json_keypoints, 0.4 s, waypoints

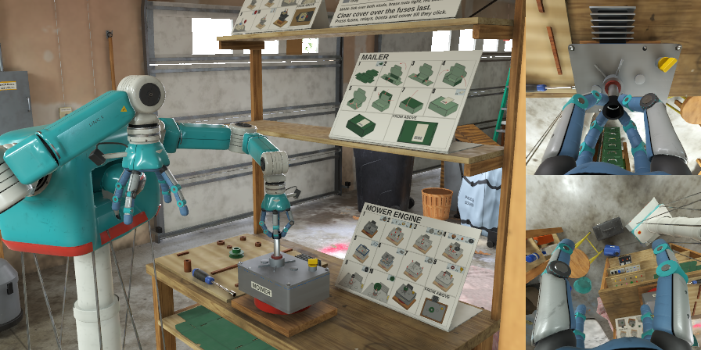R 388 -326 480, 0 1 -100, 0 100 1, 126, tips 0 -73 123, 72 0 123, 0 72 123, -72 0 123. L 455 270 243, 2 0 -100, 97 24 2, 22, tips 0 18 122, 18 0 122, 0 -17 122, -17 0 123. Base. Camera 906 -1187 751, -31 93 -21, 95 32 -2
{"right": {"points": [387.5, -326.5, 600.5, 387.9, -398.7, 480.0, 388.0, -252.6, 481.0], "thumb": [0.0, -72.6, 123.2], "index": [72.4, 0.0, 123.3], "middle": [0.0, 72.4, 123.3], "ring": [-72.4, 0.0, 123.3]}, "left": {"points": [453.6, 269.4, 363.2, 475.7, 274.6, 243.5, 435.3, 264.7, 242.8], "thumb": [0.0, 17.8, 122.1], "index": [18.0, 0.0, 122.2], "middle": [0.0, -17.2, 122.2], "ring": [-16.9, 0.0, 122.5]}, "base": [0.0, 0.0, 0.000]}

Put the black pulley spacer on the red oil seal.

{"right": {"points": [387.5, -326.6, 600.4, 387.9, -398.8, 480.0, 388.1, -252.7, 480.9], "index": [72.3, 0.0, 123.3], "ring": [-72.3, 0.0, 123.3]}, "left": {"points": [453.8, 269.2, 340.8, 468.6, 272.6, 221.0, 442.8, 266.3, 220.6], "thumb": [0.0, 3.8, 114.2], "index": [-3.0, 2.0, 111.2], "middle": [0.0, 2.7, 111.2], "ring": [4.1, 2.0, 110.6]}, "base": [0.0, 0.3, 0.000]}
